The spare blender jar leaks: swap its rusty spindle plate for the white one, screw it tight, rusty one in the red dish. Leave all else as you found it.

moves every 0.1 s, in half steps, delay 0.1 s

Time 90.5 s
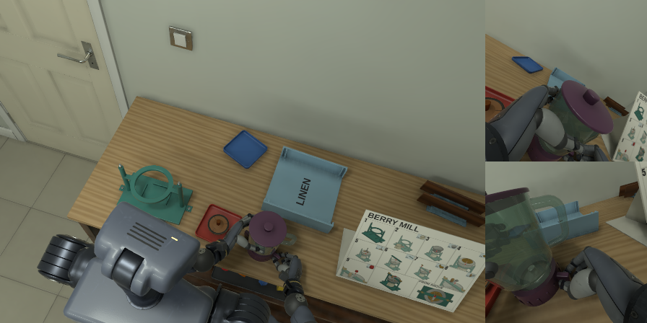C559 R553844357448564556574500568000t514540623i516559626m507543570r490540562l479540556e574778244 L536816368595530496495503400096t517510623i522390622m504391624r488394623l472396602e411820340

Rt509545468i514445454m500500497r500500497l500500498 L497502508498526501500
Ri514443453m500500497r500500497l500500498 L497502508498530501500
L497502508498528501500
Rm500500497r500501497l500501498 L496502506498522501500
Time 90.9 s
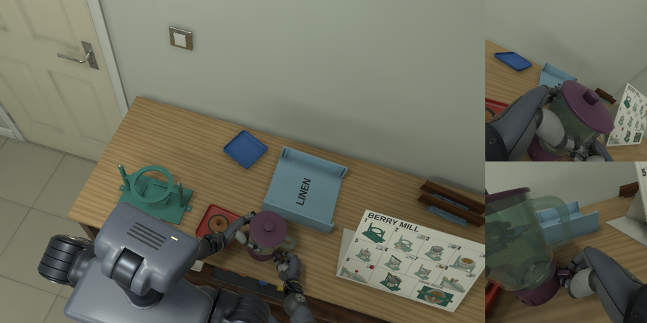C559 R553844358448564556574500568000t514541622i516561626m507544567r490540559l479540554e574778244 L536816369593531478476503403096t517510623i522390622m504391624r488394623l472396602e407816354

L496502505497512499500t499449497
hold
Rm500501498r500501499l500501499
hold
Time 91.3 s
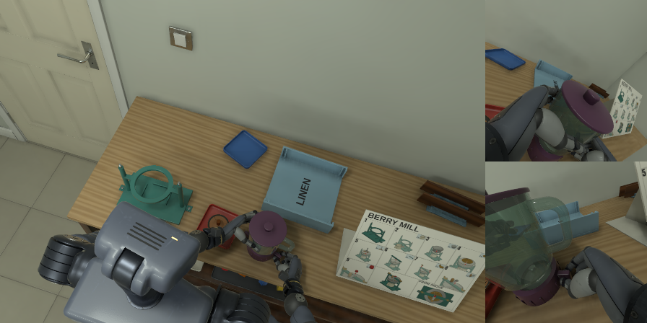C559 R553844358448564556574500568000t514541622i516561626m507544564r490541557l478541552e574778244 L536816369591530473471503404096t517510623i522390622m505392624r488394623l472396602e405814358

L498502501498500501500t498461501i499534506m500514502r500509502
Rt510543469i515443453r499501499 Lt499487503i499511504m500505501r500503501
Lt500501500i500499500m500499500r500499500l500499499
Lt500501500i500498499m500498499r500498499l500498498
Lt500502499i500497497m500496497r500496498l500496497
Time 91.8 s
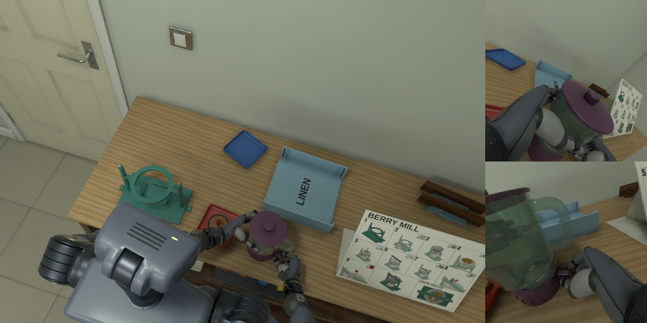C559 R553844358448565556574500568000t514541622i516561626m507545563r490542556l478542551e574778244 L536816370591531473471502404096t517513623i522389622m505391624r488394623l472396602e405814358

Lt500503499i500495497m500495497r500495497l500495497
Lt499510496i500488492m500488492r500491494l500489492
Lt500518489i499484487m499485489r500483488l498485487
Lt500520485m499485489r499481486
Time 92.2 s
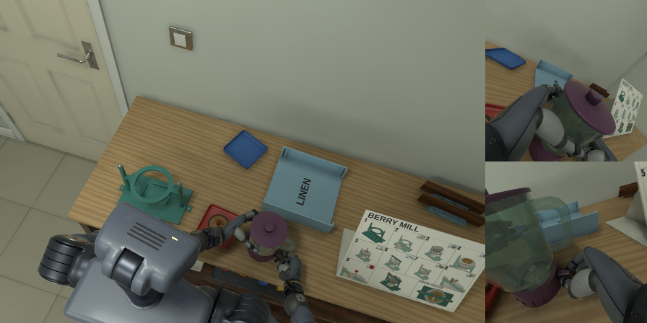C559 R553844358449565556574500568000t513542622i515561626m507545563r490542556l478542551e574778244 L536816369591531473471502404096t517519620i522380615m505381617r488386617l472386595e405814358

Lt498513488i499493494
Rt511541471i516442452r500501500l500500499 Lt498506493m500496497l499496495
Lr500498498
L496498502503502501500
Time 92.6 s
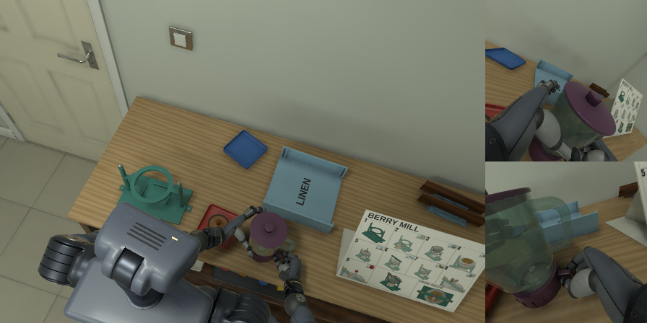C559 R553844358448565556574500568000t513542622i515562626m507545563r490543556l478542551e574778244 L536816369591530473471502404096t515536606i521370607m504370608r487369605l470377586e405814358

L484492504508504503500
L468484508514508506500e468474543
L455474514523510510500e457458565
L452464520530514514500e454446573
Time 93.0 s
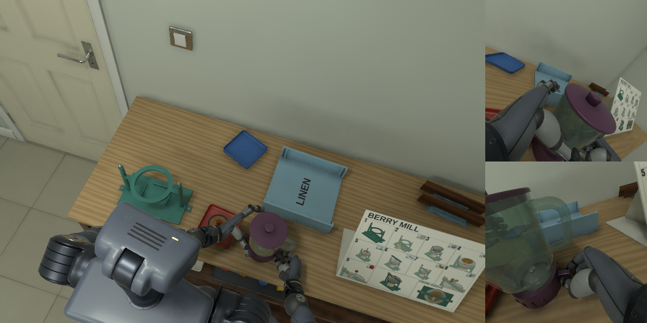C559 R554844357448565556574500568000t513542622i515562626m507545563r490543556l478542551e574778244 L531814371589536472467508406096t515537606i521370607m504370608r487369605l470376585e399809367

L464458521532516515500e469440575
L481456523531516513500e487434576
L499452525531516513500e505430576
L511448526534514514500e520424573
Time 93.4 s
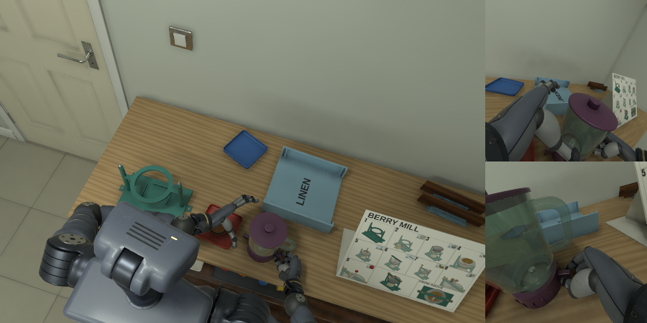C559 R553844358448565556574500568000t513542622i515562626m507545563r490543556l478542551e574778244 L524805375581551473455526414096t515537606i521370607m504370608r487369605l470376585e396796383

L519448524534514514500
L524452521531516513500
L533456517531516513500
L543458514531514513500
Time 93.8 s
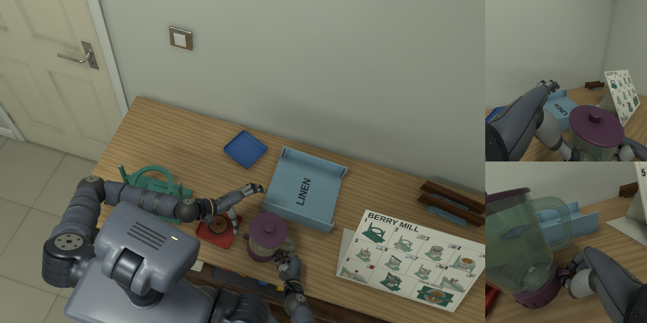C559 R553844358448565556574500568000t513542622i515562626m507545563r490543556l478542551e574778244 L529795381573565478443540429096t515537606i521370607m504370608r487369605l470376585e403779396

Rt512540472 L559464506531514513500
L576470499532514515500e588422527
L590476492532516515500e604422514
L602480488533516512500e610428500
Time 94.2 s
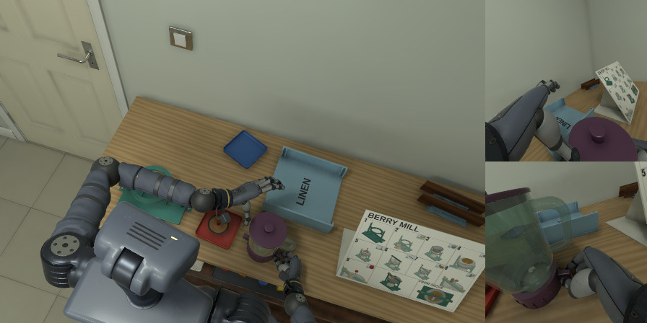C559 R553844358448565556574500568000t513542622i515562626m507545563r490543556l478542551e574778244 L543788382563576488431549447096t515537606i521370607m504370608r487369605l470376585e421762401

L605484486533514512500e614432486
L604486484531514513500e610448473
L604488484531514513500e607470459
L600496485531514511500e601498448
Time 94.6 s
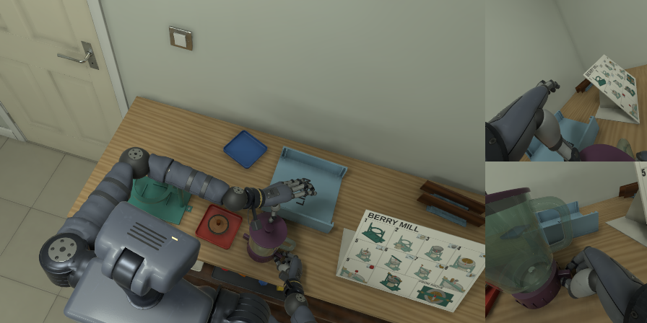C559 R553844358448565556574500568000t513542622i515562626m507545563r490543556l478542551e574778244 L565786379554584501421552468096t515537606i521370607m504370608r487369605l470376585e446751396

L580526481525510510500e578530446
L555558481516506505500e555560449
L528578481507502501500e526574459
L508580480502502499500e507574470
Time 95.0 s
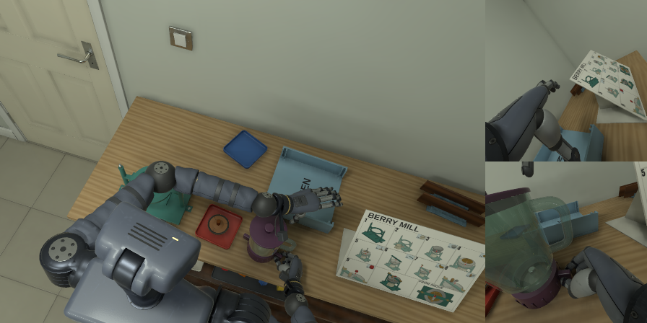C559 R554844357448565556574500568000t513542622i515562626m507545563r490543556l478542551e574778244 L581793376549586511415550482096t515537606i521370607m504370608r487369605l470376585e458760385

L497562468501506497500e499554480
L493538452501510497500e494544485
Rt513540473i517442451 L486518438500518496500e486542491
L478504430500522496500
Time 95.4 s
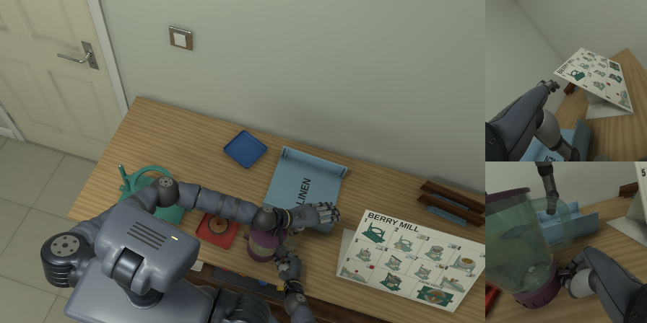C559 R553844358448565556574500568000t513542622i515562626m507545563r490543556l478542551e574778244 L580805367551586508415551487096t515537606i521370607m504370608r487369605l470376585e457771382

L467496432499524494500
L455494435500526491500
L440494441499528489500
L427492445498528487500
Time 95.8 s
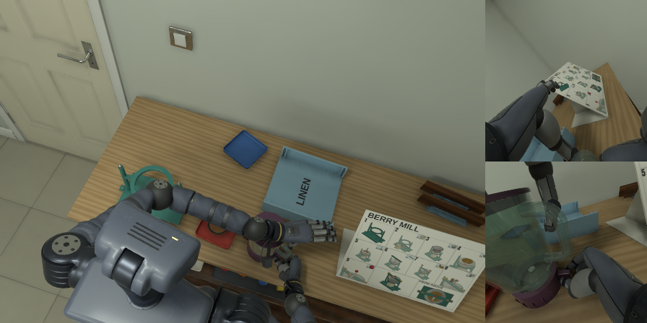C559 R553844358448565556574500568000t514542622i515561626m507545563r490543556l478542551e574778244 L573804352557582499418557503096t515536606i521370607m504370608r487369605l470376585e449775385

L414492459497526486500
L405490477495522482500
L403490503494516480500t501500500
L405490524496510479500
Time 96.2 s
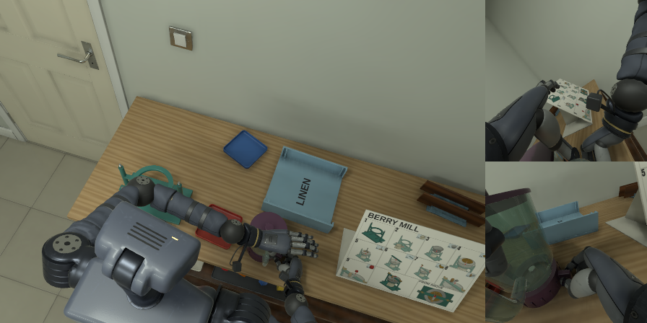C559 R554844358448565556574500568000t514542622i515561625m507545563r490543556l478542551e574778244 L554802345565575486427566516096t515536606i521370607m504370608r488369605l470376585e430782390

L414490547495502478500
L426490563493494479500
L445492576495488482500
L461494585498482487500
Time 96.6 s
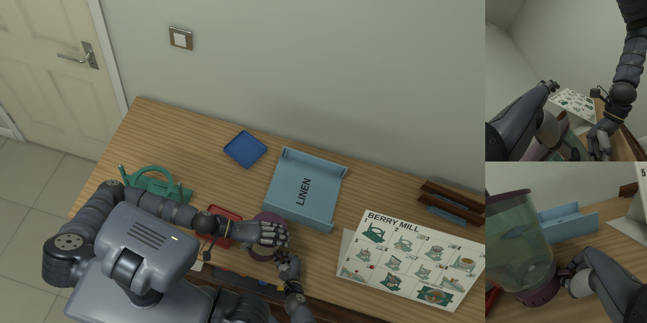C559 R553844358448565556574500568000t514542622i515561625m507545563r490543556l478542551e574778244 L537799355576563485438578513096t516536606i521370607m504370608r488369605l470376585e407790388

L484498591499476494500
L504500595499472498500t499501499
L525504593498468505500
L541506584499468512500e542500503
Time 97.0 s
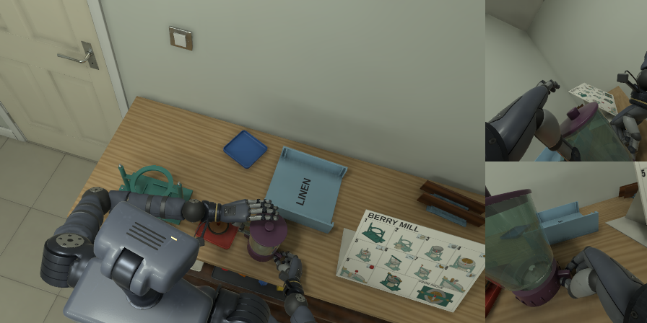C559 R553844358449565556574500568000t514542622i515561625m507545563r490543556l478542551e574778244 L535798376580560499440580501096t516536606i521370607m504370608r488369605l470376585e404794385

L558508574498468519500t499500500e563486513
L570508565498470523500e582472519
L579512554497472524500t499500500e597462518
L588512540495474525500t499500500e608456509
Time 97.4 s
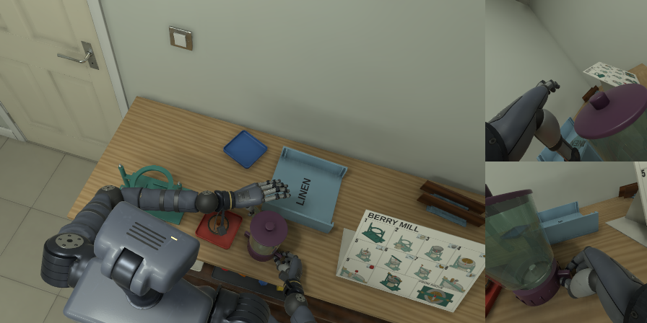C559 R553844358449565556574500568000t515542622i515561625m507545563r490543556l478542551e574778244 L547801392569571515431570485096t515537606i521370607m504370608r488369605l470376585e420788389

L595512519493480526500
L597512497492486524500e621436494
L591512471495492521500e612426490
L579508457497498515500t500499501e595440478
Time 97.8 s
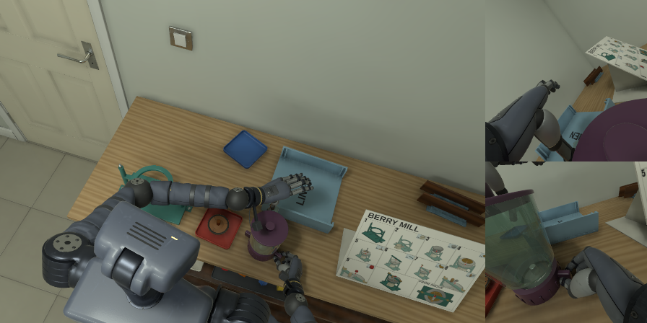C559 R553844358449565556574500568000t515542622i515561625m507545563r490543556l478542551e574778244 L567804395552583519422556472096t514537606i521370607m504370608r487369605l470376585e445775388

L546504467
L513500486
hold
Lt501500500
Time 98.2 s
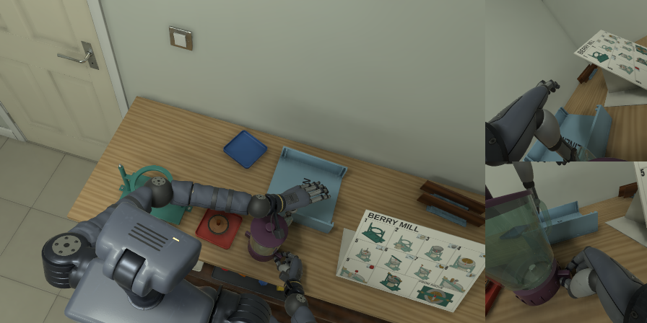C559 R554844357449565556574500568000t515542622i515561625m507545563r490543556l478542551e574778244 L575805389548586518419551471096t514536606i521370607m504370608r488369605l470376585e452772385

hold
hold
L518500461499508503500
L532500427499516503500
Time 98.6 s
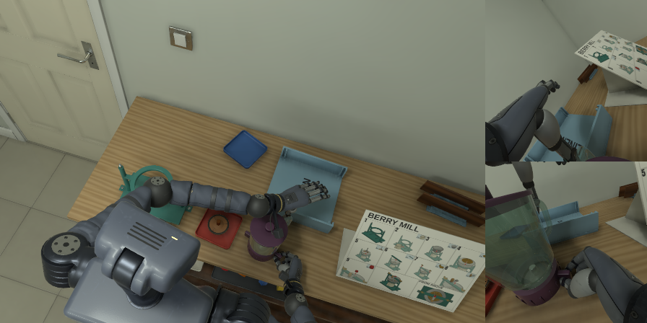C559 R553844358448565556574500568000t515541622i515561625m507545563r490543556l478542551e574778244 L575805389548586517419551471096t514536606i521370607m504370608r487369605l470376585e453771384

L528498407500522500500
L511498404501526497500e512498492
L491498404502528495500t501501499e495502503
L473496408501530493500
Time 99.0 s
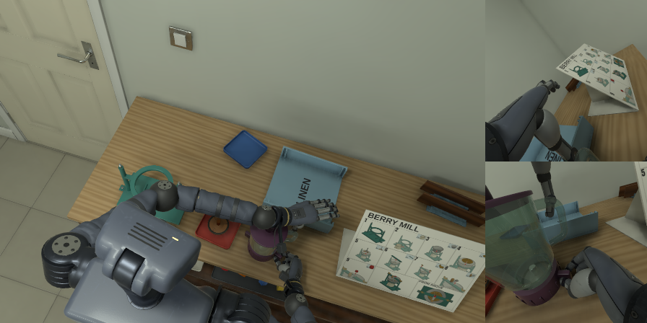C559 R554844357448565556574500568000t515541622i515561625m507545563r490543556l478542551e574778244 L580805369551586509415551486096t514536606i521370607m504370608r488369605l470376585e457771382

L456496415500532491500
L443494424499532489500t501500500
L429492436498530487500
L416492451497528486500
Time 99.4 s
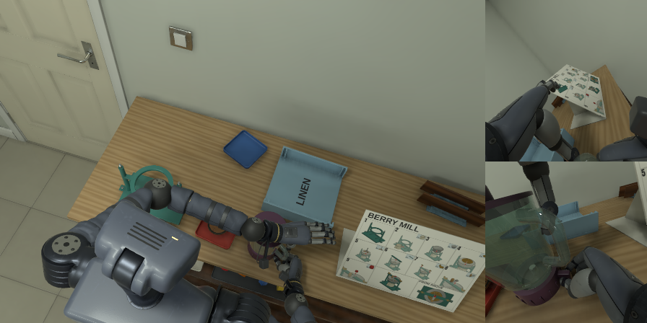C559 R554844358448565556574500568000t515541622i515561625m507545563r490543556l478542551e574778244 L570804350558582497419558506096t515537606i521370607m504370608r488369605l470376585e447776386

L407490472496524484500
L402490492495518482500
L405488517494512480500
L411490537495504478500
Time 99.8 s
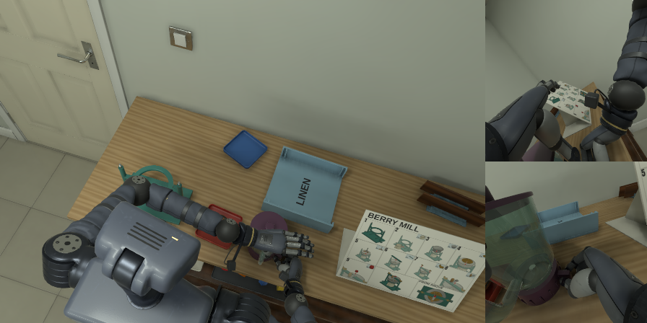C559 R553844358448565556574500568000t515541622i515561625m507545563r490543556l478542551e574778244 L551801345566573485429568517096t516536606i521370607m504370608r488369605l470376585e426783391

Rt510540473i517442450 L422490558495496478500
L436492571494490480500
L455494584497484486500
L475496592497478490500
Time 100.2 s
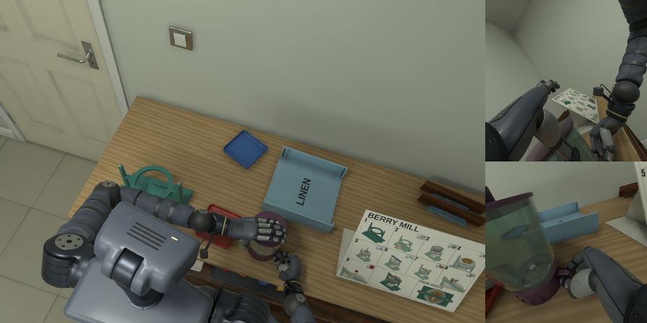C559 R553844358449565556574500568000t514542622i515561625m507545563r490543556l478542551e574778244 L535799358578562486440579511096t516536606i521370607m504370608r488369605l470376585e405791388

L497498594498474496500t499501500
L516502593500470504500
L538504586501468511500
L552508579499468516500t497500500e556492507
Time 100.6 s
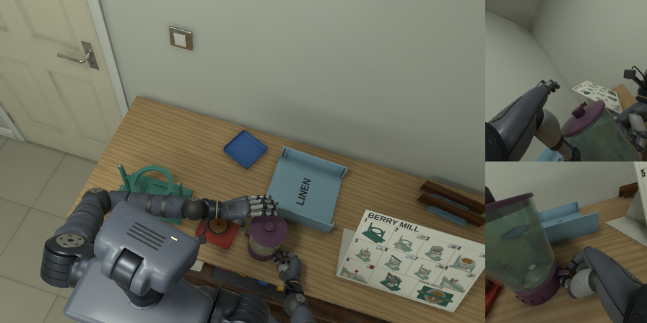C559 R553844358449565556574500568000t514542622i515561625m507545563r490543556l478542551e574778244 L536799379579561502439579499096t516537606i521370607m504370608r488369605l470376585e405794385

L565510570498470521500t498500500e573480514
L573510559497470524500e588472513
L585512544495474525500e603466508
L593512528495478525500e614460500
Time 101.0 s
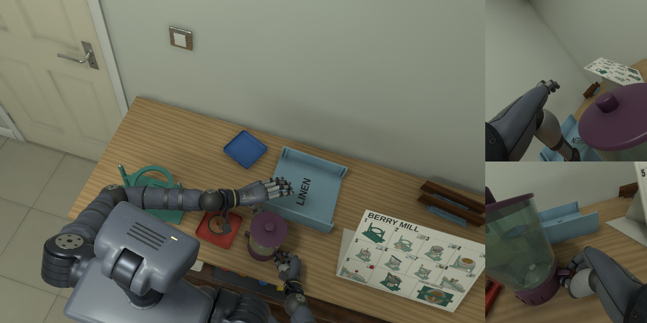C559 R553844358449565556574500568000t514542622i515561625m507545563r490543556l478542551e574778244 L550801394566573516429568482096t514537606i521370607m504370608r488369605l470376585e424788388

L597514504495482525500t499499499e618448493
L594512481493488522500e615428492
L584508459495498516500t499499500e600432485
L568504445497504511500t501500501e579456475
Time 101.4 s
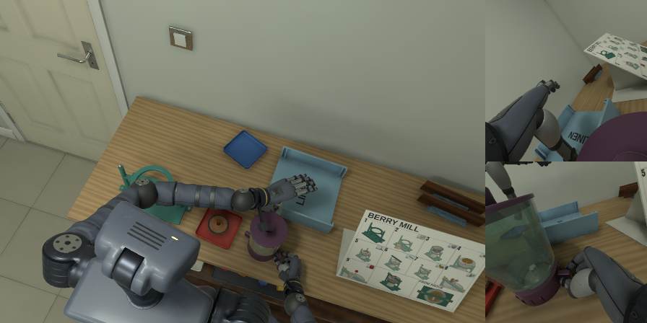C559 R554844358448565556574500568000t514542622i515561625m507545563r490543556l478542551e574778244 L570805394550584519421554471096t513536605i521370607m504370608r488369605l470376585e448774386

L545502448498506505500t502500501e551478476
L523498461501506502500t503500500e526492484
L509482482500504500500
L501464497
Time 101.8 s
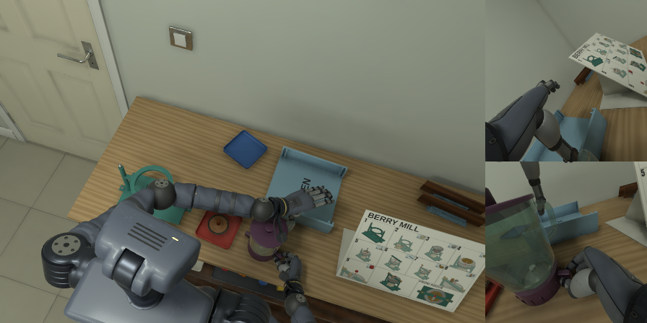C559 R554844357448565556574500568000t514542622i515561625m507545563r490543556l478542551e574778244 L578805384547587516417550474096t514536606i521370607m504370608r488369605l470376585e456771383

L496436509
L489420513498498496500e490454528
L468424503491492491500e471462535
L444444495485484488500e450482539
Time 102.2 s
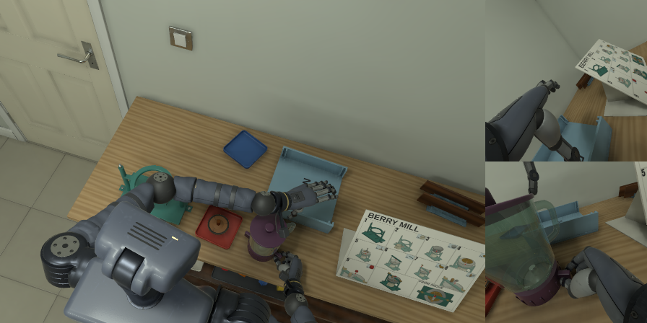C559 R554844358448565556574500568000t514542622i515561625m507545563r490543556l478542551e574778244 L577791385549586515419551472096t515536606i521370607m504370608r488369605l470376585e453763388

L428470487480480483500e440512533
L423490481479478481500e438554514
L422500479478476480500
L422502479478476480500
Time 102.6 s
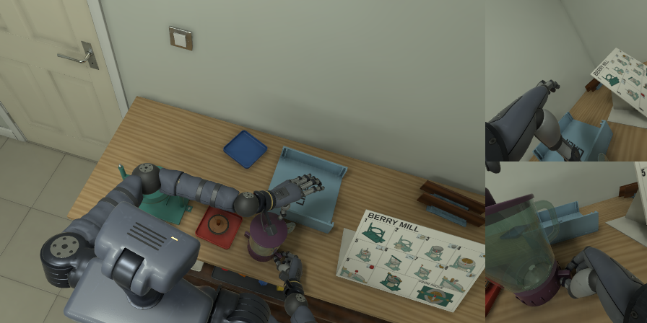C559 R553844358448565556574500568000t514542622i515561625m507545563r490543556l478542551e574778244 L562785382558581511431556453096t515536606i521370607m504370608r488369605l470376585e439772392

L419504479478478480500
L418506477479478481500e443568480
L420508476479476481500e445564476
L423510477479476481500e448562468
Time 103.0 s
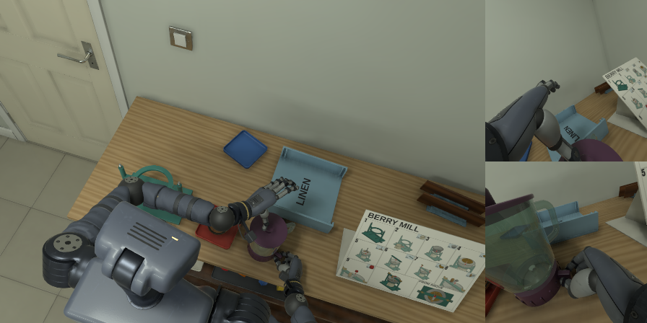C559 R553844358448565556574500568000t514542622i515561625m507545563r490543556l478542551e574778244 L545785377568573510449556434096t515536606i521370607m504370608r488369605l470376585e427787388

L430514478478478480500e451562462
L437518478478478480500
L447522480479476481500
L455524483479476481500
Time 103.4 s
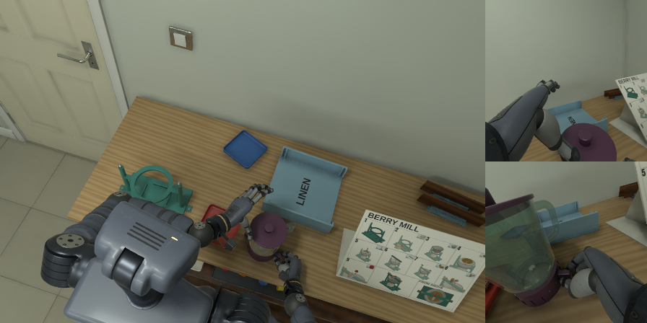C559 R553844358448565556574500568000t514542622i515561625m507545563r490543556l478542551e574778244 L531788373576564511470550419096t515536606i521370607m504370608r488369605l470376585e418800379

L465530484479478481500
L472534485479478481500e479542446
L479536486479478481500e485538445
L486540487478478480500e490536442
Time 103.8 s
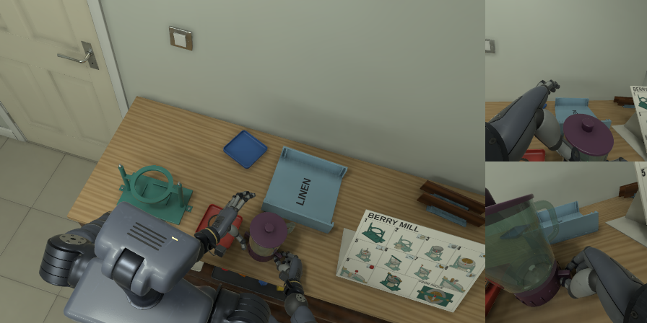C559 R553844358448565556574500568000t514542622i515561625m507545563r490543556l478542551e574778244 L524794370582554516491539408096t515536606i521370607m504370608r488369605l470376585e413809367

L491542487478476480500e494534440
L492540484479476481500e498530440
L492542484481478481500e499526442
L492544484481478481500e498524443
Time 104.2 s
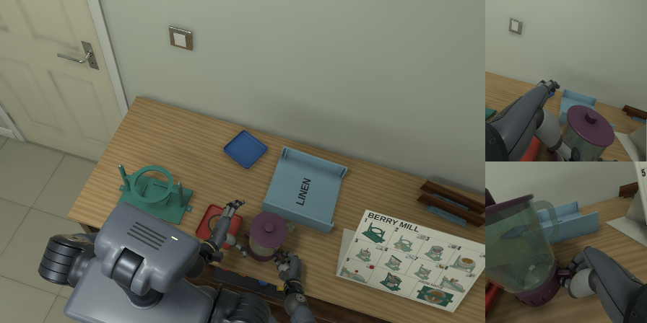C559 R553844358448565556574500568000t514542622i515561625m507545563r490543556l478542551e574778244 L522802367587545522513524404096t515536606i521370607m504370608r488369605l470376585e412816354

L493544481479478481500e501520441
L492540480479478481500e505518444
L494536483483482484500e503514453
L497528486486486487500e505508466
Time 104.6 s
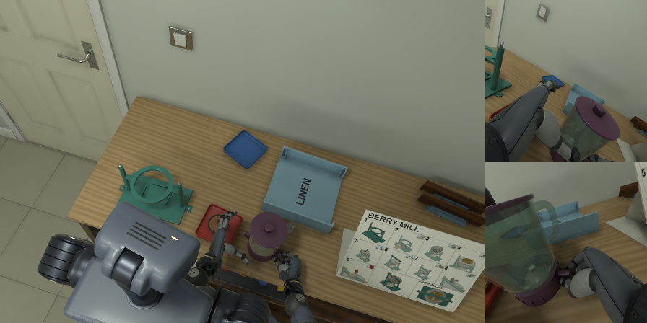C559 R553844358448565556574500568000t514542622i515561625m507545563r490543556l478542551e574778244 L520811363588536531531506405096t515536606i521370607m504370608r488369605l470376585e412820342

L498514492492492493500
hold
hold
L512504505t500497504i500506505m500505504r500505504l502504505
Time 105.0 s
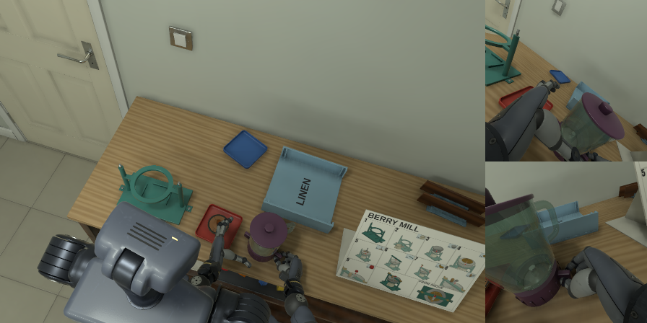C559 R553844358448565556574500568000t514542622i515561625m507545563r490543556l478542551e574778244 L520814362588534534536500407096t515536606i521370607m504370608r488369605l470376585e413820340

L525508510t500489510i500514511m500512510r500513510l502511511
L539512514t500489509i500513510m500512510r500513510l502511511
L544514516t500490507i500509506m500512508r500512508l501505505
L540512516t500493504i500506504m500506504r500505504l500502502e536494509
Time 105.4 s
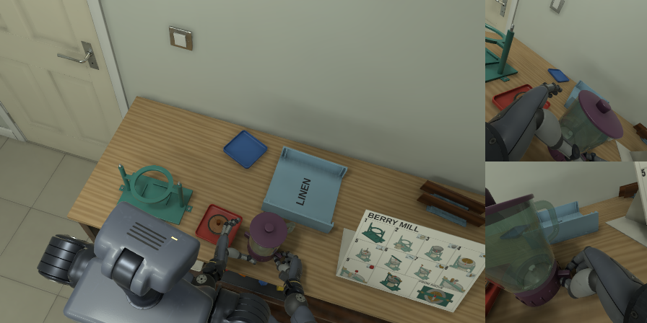C559 R553844358448565556574500568000t514542622i515561625m507545563r490543556l478542551e574778244 L526816364588534533535500406096t515526615i521383617m504381618r488381614l472388597e419820340

L531508513m500504502r500503502e532490522
L528504510t500499501i500501500m500501500e531486534
L526502511t500494502i500508503m500505502e532482535
L525502510t500504497i501500500m500500501e527484531
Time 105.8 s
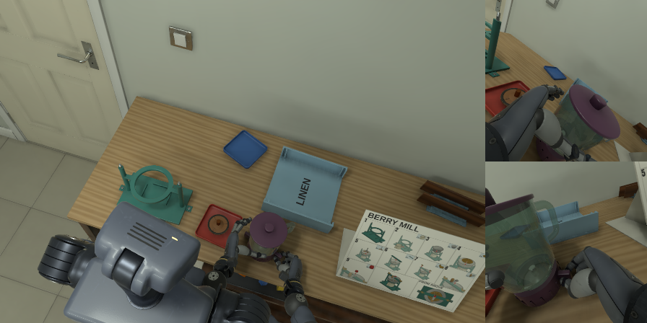C559 R553844358448565556574500568000t514542622i515561625m507545563r490543556l478542551e574778244 L534817367588534533535500407096t515521619i521387620m504386621r488385617l472389597e426817346

L520502508t500499500m500499500e523488522
L511500503t500482505i500507502m500504501e513494511
L503500501t501464507i499518505m500510502
Lt501462505i499519505m500511502r500506504l500505504
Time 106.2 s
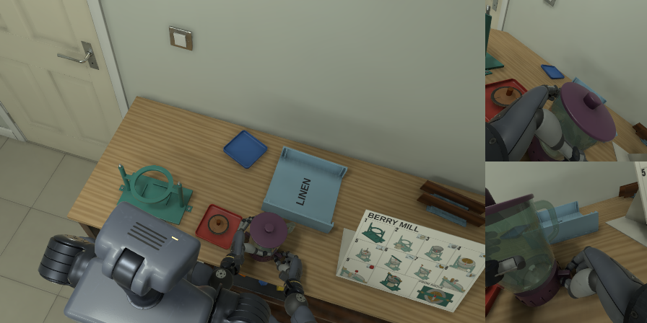C559 R553844358448564556574500568000t514542622i515561625m507545563r490543556l478542551e574778244 L538817368588534533535500406096t516514621i521392622m504390622r488386617l472389597e429815349

Lt500459502i499522504m500509501
Lt501444497i499531504m500514501
hold
L496502506501508502500t501443497i500534505m500516502r500503501l500502501
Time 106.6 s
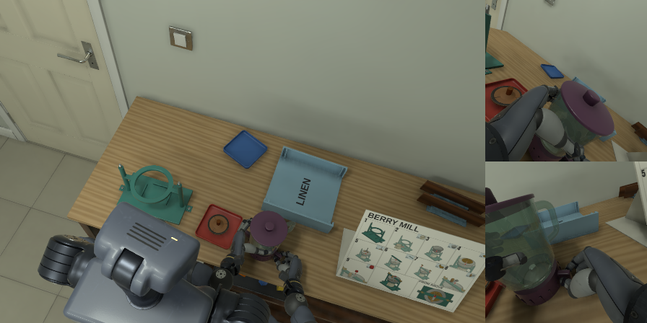C559 R553844358448565556574500568000t515542622i515561625m507545563r490543556l478542551e574778244 L538817368588534533535500406096t516511622i521391622m504392623r488391621l472394601e429815349

L496502509501518502500t501444496
L497502513500524500500
L497502513500528500500m500517502
L497502513501530502500e459484552
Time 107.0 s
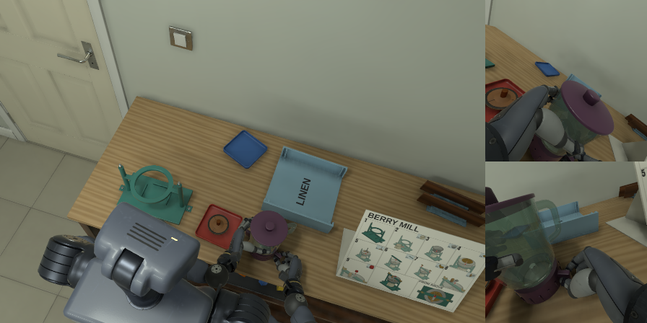C559 R553844358449565556574500568000t515541622i515561625m507545563r490543556l478542551e574778244 L538817368592534520522500402096t516510623i521390622m504392623r488393622l472396602e422814356

L497502513503532501500e460478554
L499502512500532500500e463476551
L498502510500530500500e467474549
L498502510501532502500i499537505m500519502r500509502
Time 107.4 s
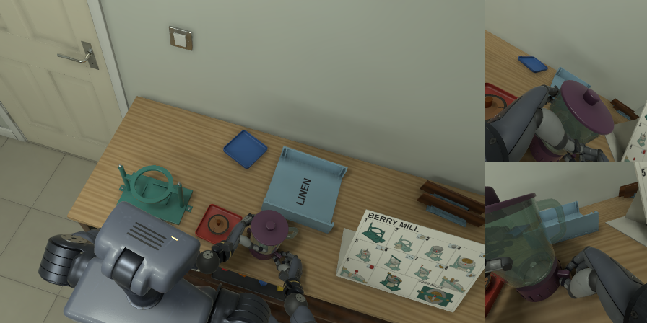C559 R553844358449565556574500568000t516541623i516561625m507545563r490543556l478542551e573778244 L538818370594534499499500400096t517509623i521390621m504391623r488393622l472396602e415809367

L500502509501532502500
R501498502500500500500 L500502509500532500500
L499502507500532500500
R500498500 L498502505500528500500t498447495i499539505
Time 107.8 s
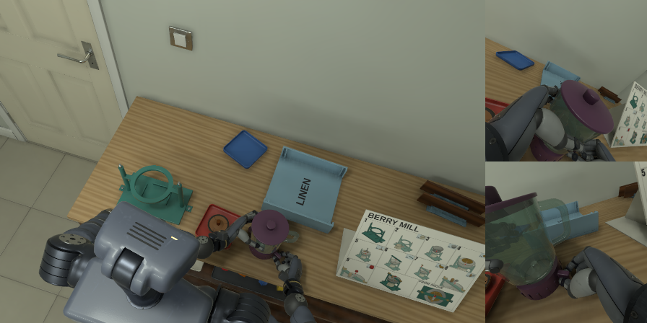C559 R553844358449565557574499567000t516540623i516560625m507545563r490543556l478542551e573779244 L538818371592534479477501403096t517508624i521389621m504390623r487394622l472396602e410803376

L500502504498524501500e491468536
hold
L500502500498506501500
hold
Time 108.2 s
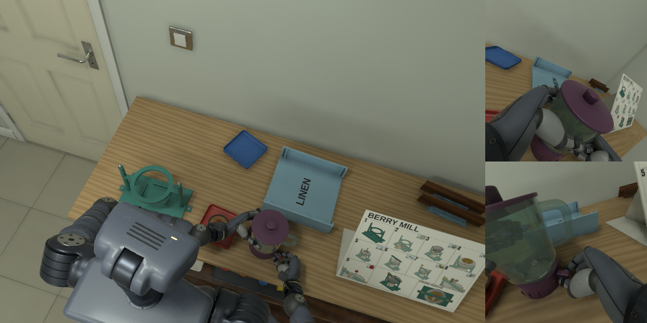C559 R553845357449565557574499567000t516540623i516560625m507545563r490543556l478542551e573779244 L538818371588534467465501406096t517508623i521389621m504390623r487394622l472396602e409799380

hold
Rt507542472i516443451 L500502500498510501500
L501502502498516501500t497448495i500540504m500521501r501509502
L501502502498518501500
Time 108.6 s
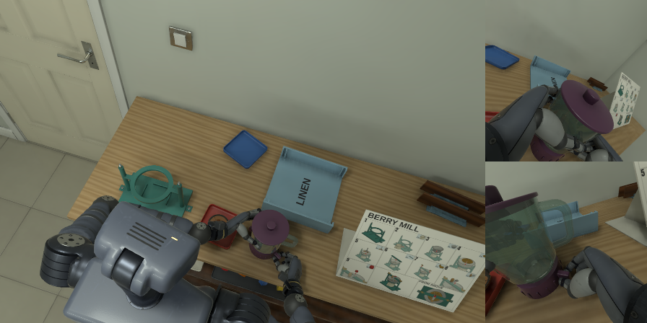C559 R553845357449565557574499567000t516540623i516560625m507545563r490543556l478542551e573779244 L538818372586534463460501408096t517508623i521389621m504390623r488394622l472396602e409797382

L499502503498516501500
L500502500498512501500
L498502496
hold
